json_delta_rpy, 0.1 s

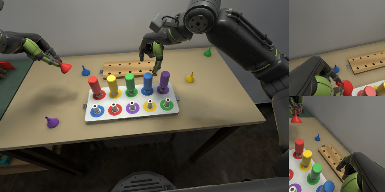R 468 -58 170, -10 21 -97, 88 47 1, 40, tips 15 9 124, 15 84 125, 6 43 73, -10 41 63, -21 39 59. L 494 243 186, -5 -52 -85, -99 -8 11, 0, tips 15 -35 124, 16 -55 126, 6 -44 70, -10 -40 62, -21 -40 57. Base. Camera 96 -7 484, 60 -6 -80, -10 -99 0

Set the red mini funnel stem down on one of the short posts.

{"right": {"position": {"x": -1.2, "y": 0.4, "z": 3.7}, "rotation": {"roll": 3.3, "pitch": 1.9, "yaw": -1.9}, "middle": {"middle_x": 0.0, "middle_y": -0.1, "middle_z": 1.2}, "little": {"little_x": -0.5, "little_y": 0.0, "little_z": 0.9}}, "left": {"position": {"x": -2.7, "y": -15.3, "z": 4.3}, "rotation": {"roll": -4.0, "pitch": 0.6, "yaw": 0.9}}}
